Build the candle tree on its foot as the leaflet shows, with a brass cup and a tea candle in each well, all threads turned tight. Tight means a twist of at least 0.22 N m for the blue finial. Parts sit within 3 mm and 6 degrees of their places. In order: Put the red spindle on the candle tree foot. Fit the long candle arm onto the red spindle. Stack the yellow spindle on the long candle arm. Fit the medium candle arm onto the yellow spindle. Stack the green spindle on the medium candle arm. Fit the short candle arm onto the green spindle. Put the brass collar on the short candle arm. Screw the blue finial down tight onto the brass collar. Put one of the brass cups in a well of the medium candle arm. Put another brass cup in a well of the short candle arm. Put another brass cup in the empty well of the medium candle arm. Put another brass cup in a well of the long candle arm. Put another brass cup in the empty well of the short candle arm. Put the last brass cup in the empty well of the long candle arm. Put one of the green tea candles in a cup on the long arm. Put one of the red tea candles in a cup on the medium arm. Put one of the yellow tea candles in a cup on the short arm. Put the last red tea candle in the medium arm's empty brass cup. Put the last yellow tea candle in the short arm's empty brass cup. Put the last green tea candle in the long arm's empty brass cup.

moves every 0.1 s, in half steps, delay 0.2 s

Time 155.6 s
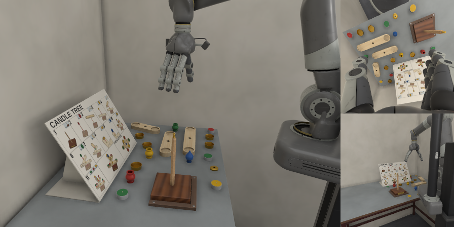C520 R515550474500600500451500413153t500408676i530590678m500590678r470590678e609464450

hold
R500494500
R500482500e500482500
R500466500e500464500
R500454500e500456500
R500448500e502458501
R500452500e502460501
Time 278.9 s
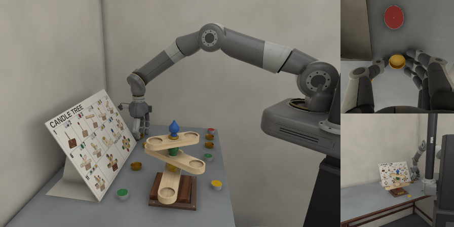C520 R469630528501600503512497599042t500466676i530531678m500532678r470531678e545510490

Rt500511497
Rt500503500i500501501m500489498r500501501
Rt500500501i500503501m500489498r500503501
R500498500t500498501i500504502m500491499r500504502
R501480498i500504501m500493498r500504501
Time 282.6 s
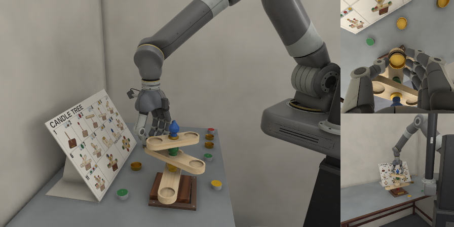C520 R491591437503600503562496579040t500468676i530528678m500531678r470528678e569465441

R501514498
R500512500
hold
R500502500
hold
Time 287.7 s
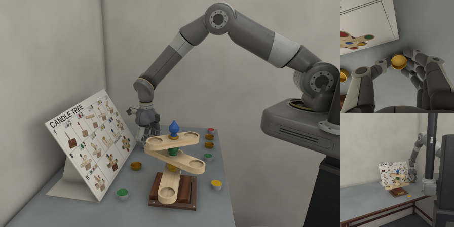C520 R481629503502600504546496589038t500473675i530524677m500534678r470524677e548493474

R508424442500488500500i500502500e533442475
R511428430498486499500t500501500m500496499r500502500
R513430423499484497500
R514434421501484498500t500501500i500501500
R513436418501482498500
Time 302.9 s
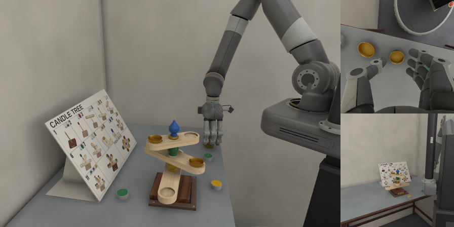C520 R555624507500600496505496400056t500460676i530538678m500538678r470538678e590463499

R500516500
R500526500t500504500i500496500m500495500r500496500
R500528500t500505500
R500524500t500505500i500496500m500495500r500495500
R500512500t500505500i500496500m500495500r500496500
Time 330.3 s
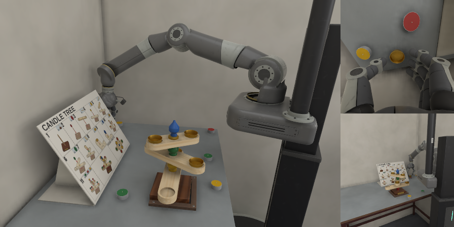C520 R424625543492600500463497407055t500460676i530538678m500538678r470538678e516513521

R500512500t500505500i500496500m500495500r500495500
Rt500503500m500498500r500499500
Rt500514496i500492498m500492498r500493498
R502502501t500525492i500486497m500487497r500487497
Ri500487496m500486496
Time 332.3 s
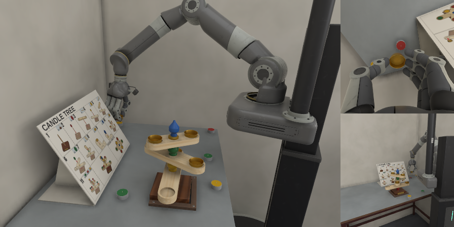C520 R444606532491600501451496413040t500468676i530527677m500530678r470528678e531482517

R555460417499514497500
R544466407499514497500r500501500
R535470402499516497500
R526476397499516497500
R518478395500514500500
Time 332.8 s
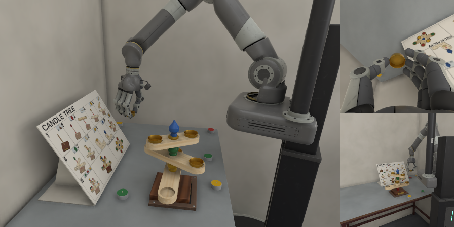C520 R461594511492600502439496421040t500468676i530528678m500530678r470528678e544463504

R514478395500514500500
R512476395499516497500
R511474397499516497500
R513468397498516499500
R515464398498518499500
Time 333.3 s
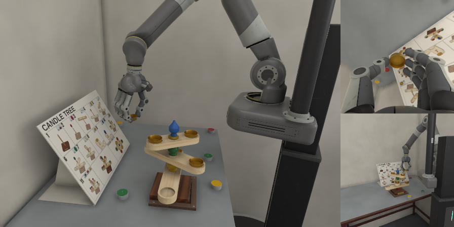C520 R467587482492600503427496431040t500468676i530528678m500530678r470529678e548456488

R516462400500518500500
R517462403500518500500
R522462402498520499500
R524464401498518499500
R525468399500518500500
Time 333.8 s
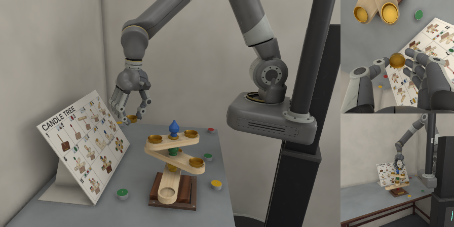C520 R471578454493600504417496445040t500468676i530528678m500530678r470529678e553452476

R527474399500518500500
R529482398500516500500
R533492399498516499500
R537504401498518499500
R540518404500520500500
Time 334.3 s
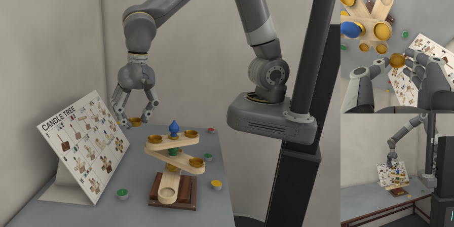C520 R478570426493600505408496461040t500468676i530528678m500530678r470529678e556451466

R547532410500522500500e480516464
R550552426498526499500e479518466
R551568443498530499500
R552582460498532499500
R550588474497532501500
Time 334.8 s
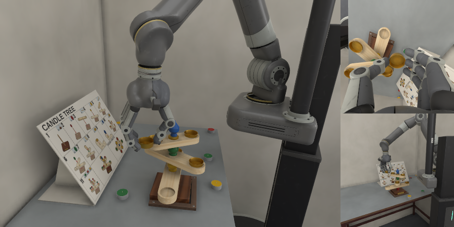C520 R490577401495600507402496481040t500467676i530528678m500530678r470529678e552455456

R546588487499530502500
R539582495499526502500
R524564497497518501500
R513542500498508499500
R506520502
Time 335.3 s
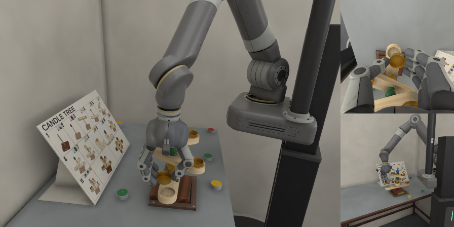C520 R503600394496600508401496510040t500467676i530528678m500530678r470529678e546461444

hold
hold
hold
hold
hold
hold
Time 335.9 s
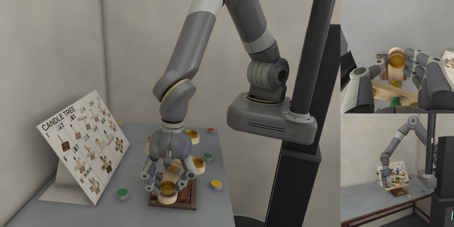C520 R505606394497600507401496513040t500467676i530528678m500530678r470529678e544463442

R499504502
R501510503
R501514503
R499514502
hold
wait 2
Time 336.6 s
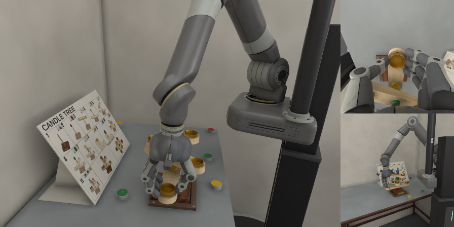C520 R505609394497600507401496513040t500467676i530528678m500530678r470529678e543465441

R502500501
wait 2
R501500503t500501500m500498500
Rm500499500
Rt500499500i500501500m500501500r500501500
Rt500498500i500503500m500502500r500503500
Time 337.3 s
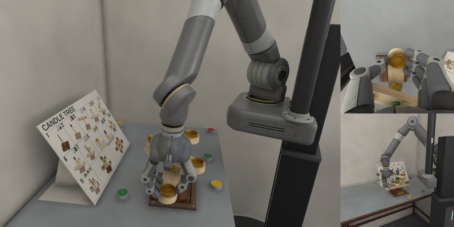C520 R505609394497600507401496513040t500467676i530528678m500530678r470529678e543465441

R500498500t500496500i500504500m500504500r500504500
R500490500t500495500i500505500m500505500r500505500
R500480500t500495500i500507500r500505500
R491472501t500497500r500504500
R480468504
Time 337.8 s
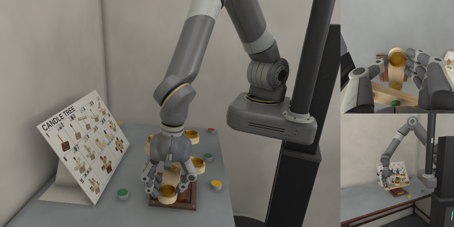C520 R505608394497600507401496513047t500464676i530531678m500534679r470533678e544464442

R453472509498500499500
R426482515496500501500t500501500i500499500m500499500r500499500
R411498525r500499500
R407510530496498499500
R412524534496498501500
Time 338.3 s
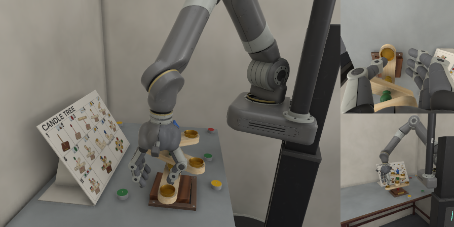C520 R495601396496600506401496513052t500462676i530537678m500536679r470536678e543463446

R418536542496500501500
R429548547496498501500
R441554549
R465558546497500501500
R488560538497500503500
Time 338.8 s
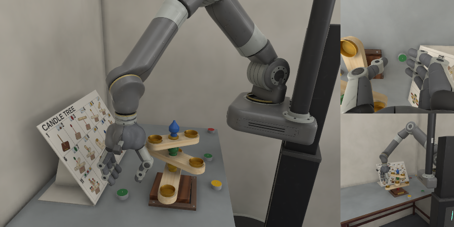C520 R471609406497600502401497512050t500462676i530536678m500536679r470535678e529473452

R501550523
R505536510
R504518501
R502504501500500500500
hold
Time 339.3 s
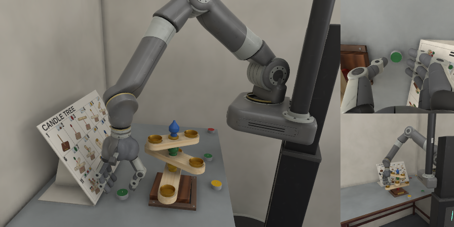C520 R467623415497600501401497512050t500462676i530536678m500536679r470535678e522480454

hold
R500514500
R500528500t500505500i500495500m500495500r500496500
R500532500t500506500i500494500m500494500r500495500e485520500
R500524500i500494500m500494500r500495500
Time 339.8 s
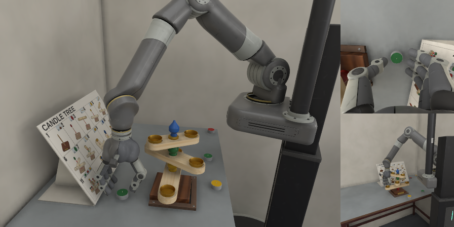C520 R467625415497600501401497512050t500462676i530536678m500536679r470535678e521481454

R500512500t500505500i500495500m500495500r500495500
Rt500505499i500497499m500497499r500498500
Rt500513496i500493498m500493498r500494498
Rt500502500i500499500m500499500r500498500
Rm500499500
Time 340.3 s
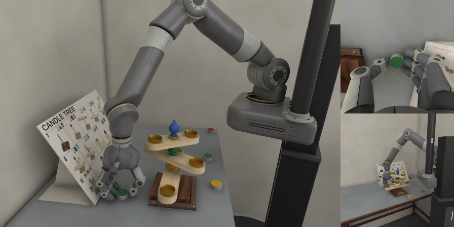C520 R467630415497600501401497512036t500469676i530528678m500528678r470529678e518485453

Rt500498501m500498500r500501501
Rm500497499
hold
R502498501m500497499
R500480500m500497499
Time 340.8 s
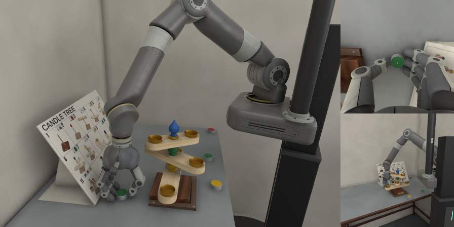C520 R467630415497600501401497512035t500470676i530527678m500529678r470527678e519485453

R498456499
R490436493m500497500
R483426482m500497500
R492430472t500501500
R511442464
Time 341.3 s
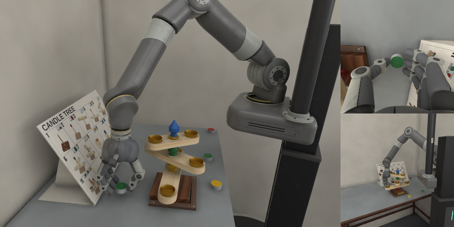C520 R466622414496600500401496512035t500470676i530527678m500528678r470527678e522480455

R542450459t500502499m500497499
R570454455
R586458458499502502500
R592464461t500503499
R595476464
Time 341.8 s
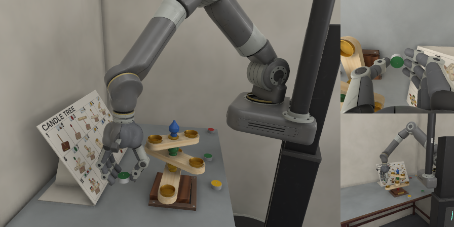C520 R473606404496600500401496512035t500470676i530527678m500527678r470527678e531470452

R595486469503502499500
R586496479
R569506486500500500500t500503500
R540518493
R517526499
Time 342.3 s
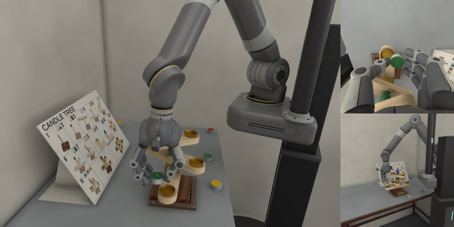C520 R499600395495600501401495514034t500470676i530527678m500527678r470527678e546460448

R504518499
hold
Rm500496499
Rt500503499
hold
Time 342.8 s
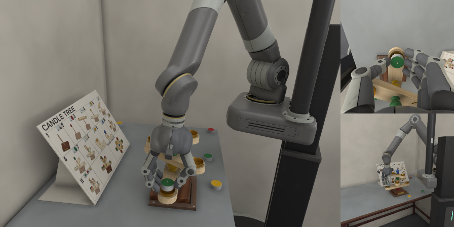C520 R505604394495600501401495514034t500470676i530527678m500528678r470527678e547460446

hold
hold
R502504501
R502508501
R500510500
R500512500
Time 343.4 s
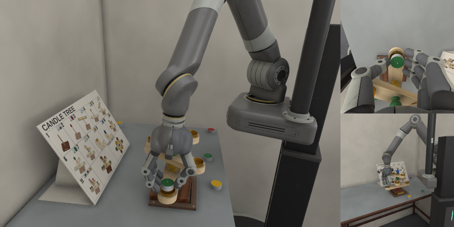C520 R505605394495600501401495514034t500471676i530527678m500528678r470527678e546461446

R500512500
R502512501m500495499
R500508500
hold
hold
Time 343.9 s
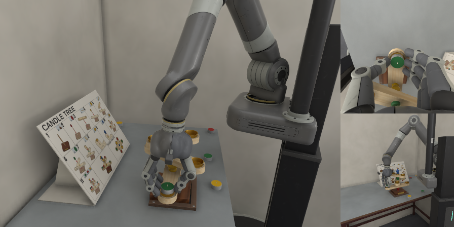C520 R505608394495600501401495514034t500471676i530527678m500528678r470527678e545462444

hold
Rt500495499i500507500m500503499r500507500
Rt500494499m500504499
Rt500493499m500505499
R502498501t500496500m500504500
R502490501m500503501
R499480502
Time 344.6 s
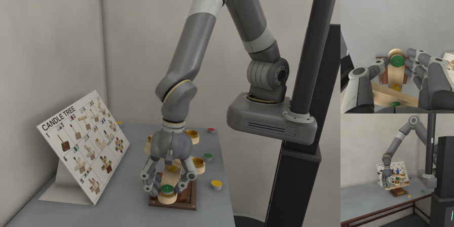C520 R505608394495600501401495514042t500466675i530533678m500531677r470533678e545462444

R492468500500502500500
R480456498t500498501i500502500m500502500r500501500
R463438499500502500500
R450426506500506500500e507486531
R443418516500512500500r500501500
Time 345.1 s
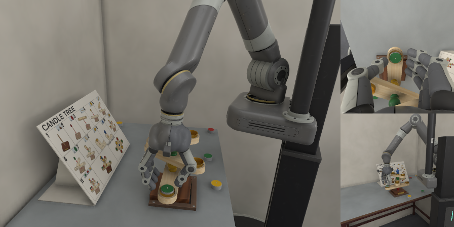C520 R503601393495600501401495515048t500464675i530534678m500534678r470534678e547460447

R441420530501520498500
R445428548501528498500
R450440568500536500500
R455452584500544500500
R462466595501550498500
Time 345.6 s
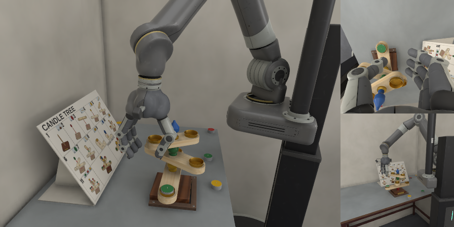C520 R488580400495600501405495529050t500462676i530535678m500536678r470535678e551455455

R469478599501552498500
R473484602500552500500
R476492604502550501500
R480498605502550501500
R480506605500548500500
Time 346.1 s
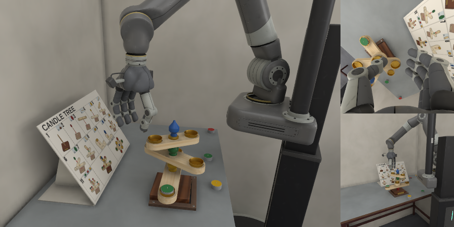C520 R478571426497600502428496570051t500462676i530535678m500536678r470535678e556451463

R482514605500546500500
R485524604501544498500
R487530603501542498500
R486534600502538501500
R486534600502536501500
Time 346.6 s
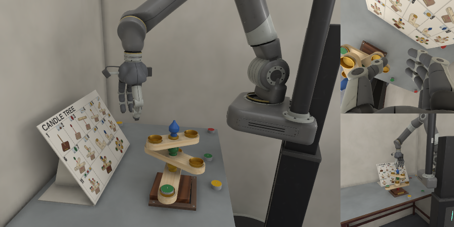C520 R473573456499600503467496594051t500462676i530536678m500536678r470535678e555451469

R488534601500536500500
R485534602499536502500
R488536601501536503500
R486536600502538501500
R482534599500538500500
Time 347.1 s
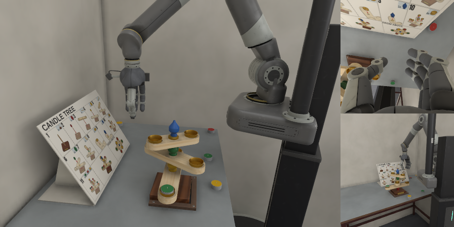C520 R469583484501600503503497600051t500462676i530536678m500536678r470535678e548455476

R479536600500538500500
R480540598502538501500
R477544593501540503500
R469550587501542503500
R462556582502544501500
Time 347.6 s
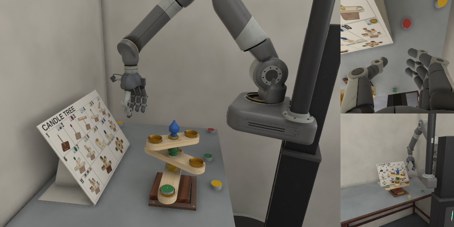C520 R464593512502600503539496592051t500462676i530536678m500536678r470535678e536464485

R452566561502544501500
R443576535501544503500
R441576507501538503500
R445570487501530503500
R462556482501520503500
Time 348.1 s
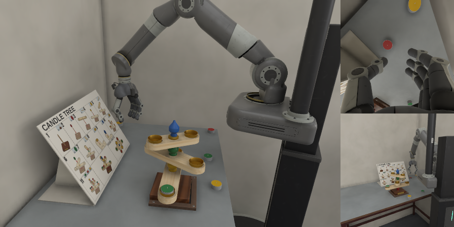C520 R452611531504600502574496568051t500462676i530536678m500536678r470535678e520482493

R481540488e484530504
R494520494501502503500e496510505
hold
R499498497499500502500
hold
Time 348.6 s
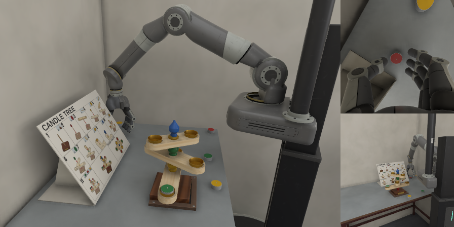C520 R444624528504600502584496555051t500462676i530536678m500536678r470535678e512495493

R500502500
R500514500
R501528498t500505500i500495500m500496500r500496500
R500530500t500506500m500495500r500495500
R500524500i500495500m500495500r500495500
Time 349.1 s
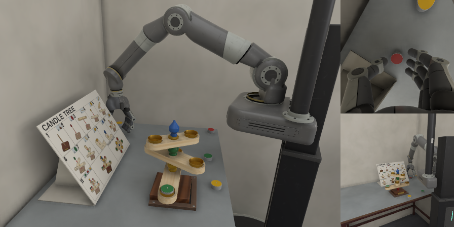C520 R444625528503600502584496555051t500462676i530536678m500536678r470535678e512496493

R500512500t500506500i500495500m500495500r500495500
Rt500504499i500498500m500498500r500498500
Rt500513496i500493498m500494498r500494498
Rt500516495i500491498m500492498r500492498
hold
